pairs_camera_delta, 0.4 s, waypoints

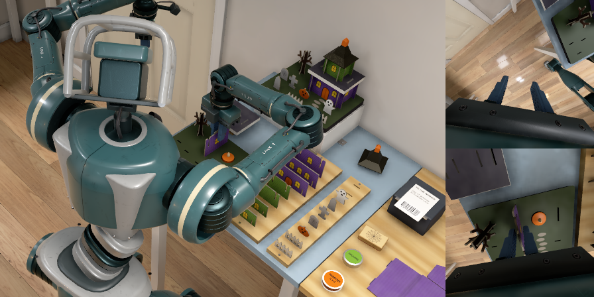R -15 -41 1810, -9 70 71, 72 54 -44, 16. L -229 -293 1845, -9 71 70, -1 70 -71, 48. Base. Camera 1320, 9 -70 -71

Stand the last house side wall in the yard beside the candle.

R: position x=+1 y=-13 z=-13 rotation rx=+0.2 ry=+0.6 rz=+0.3 grip=+1 | L: position x=+0 y=+0 z=+0 rotation rx=+0.3 ry=+0.3 rz=+0.2 | base forward=+0 left=+0 turn_left=+0.0
